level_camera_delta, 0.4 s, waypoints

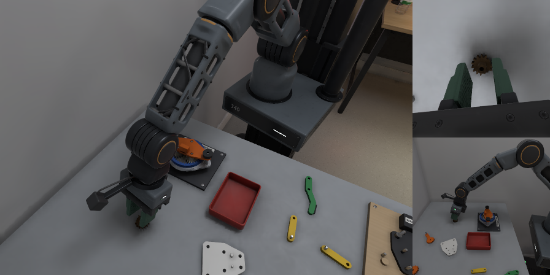R -116 522 251, -20 95 -25, -80 0 60, 30. Base. Camera 566, 4 74 67, 100 -5 0

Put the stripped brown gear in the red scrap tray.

R496515495500500500495 B500500500
